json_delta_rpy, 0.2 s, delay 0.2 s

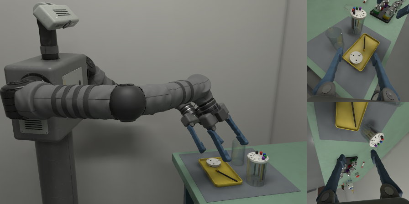R 710 -79 1018, 56 -11 -82, 61 73 31, 87. L 638 109 940, 58 -50 -64, -65 -76 0, 98. Camera 578 -1067 1489, -15 94 -30, 99 15 0

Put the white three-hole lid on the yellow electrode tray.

{"left": {"position": {"x": -1.6, "y": 1.0, "z": 3.7}, "grip": 0.80}}
